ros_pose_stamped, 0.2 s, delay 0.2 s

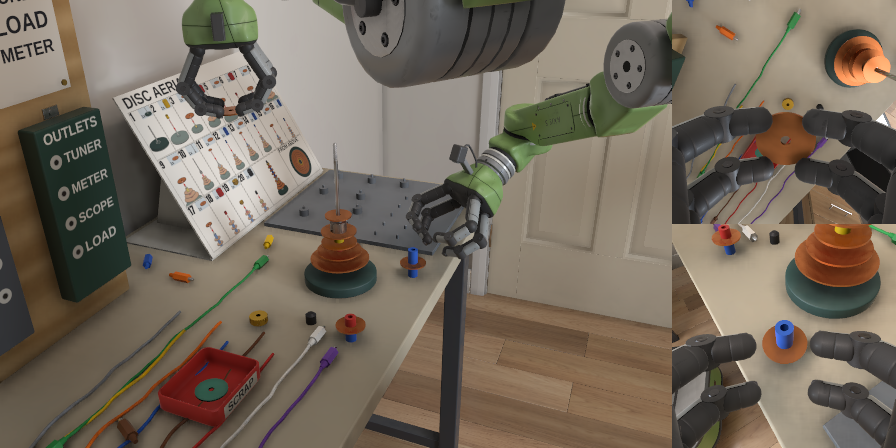R 517 -187 47, 10 82 -56, 99 -13 0, 32, tips 18 -24 130, 18 24 131, -18 24 131, -18 -24 131. L 655 55 280, 0 0 -100, -56 -83 0, 18, tips 18 18 131, 18 -15 131, -18 -14 131, -18 15 130. Base. Camera -74 488 520, 69 -57 -44, -65 -76 -4
right_pose: {position: {x: 0.5175, y: -0.1869, z: 0.0473}, orientation: {x: -0.663, y: -0.583, z: -0.352, w: 0.312}}
right_gripper: {position: 0.0317}
right_thumb: {thumb_x: 0.0183, thumb_y: -0.0239, thumb_z: 0.1305}
right_index: {index_x: 0.0184, index_y: 0.0238, index_z: 0.1307}
right_middle: {middle_x: -0.0184, middle_y: 0.0235, middle_z: 0.1307}
right_ring: {ring_x: -0.0184, ring_y: -0.0237, ring_z: 0.1308}
left_pose: {position: {x: 0.6550, y: 0.0549, z: 0.2797}, orientation: {x: 0.956, y: -0.295, z: 0.000, w: 0.001}}
left_gripper: {position: 0.0176}
left_thumb: {thumb_x: 0.0182, thumb_y: 0.0184, thumb_z: 0.1305}
left_index: {index_x: 0.0184, index_y: -0.0152, index_z: 0.1312}
left_middle: {middle_x: -0.0184, middle_y: -0.0141, middle_z: 0.1308}
left_ring: {ring_x: -0.0184, ring_y: 0.0155, ring_z: 0.1303}
base: {forward: 0.0000, left: 0.0000, turn_left: 0.000}

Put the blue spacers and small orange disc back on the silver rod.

right_pose: {position: {x: 0.5213, y: -0.1625, z: 0.0209}, orientation: {x: -0.664, y: -0.583, z: -0.351, w: 0.310}}
right_gripper: {position: 0.0314}
right_thumb: {thumb_x: 0.0181, thumb_y: -0.0236, thumb_z: 0.1301}
right_index: {index_x: 0.0184, index_y: 0.0240, index_z: 0.1307}
right_middle: {middle_x: -0.0184, middle_y: 0.0233, middle_z: 0.1304}
right_ring: {ring_x: -0.0184, ring_y: -0.0235, ring_z: 0.1306}
left_pose: {position: {x: 0.6549, y: 0.0551, z: 0.2799}, orientation: {x: 0.956, y: -0.295, z: 0.000, w: 0.001}}
left_gripper: {position: 0.0026}
left_thumb: {thumb_x: 0.0182, thumb_y: 0.0148, thumb_z: 0.1288}
left_index: {index_x: 0.0184, index_y: -0.0093, index_z: 0.1287}
left_middle: {middle_x: -0.0184, middle_y: -0.0089, middle_z: 0.1281}
left_ring: {ring_x: -0.0184, ring_y: 0.0104, ring_z: 0.1281}
base: {forward: 0.0001, left: -0.0001, turn_left: 0.000}
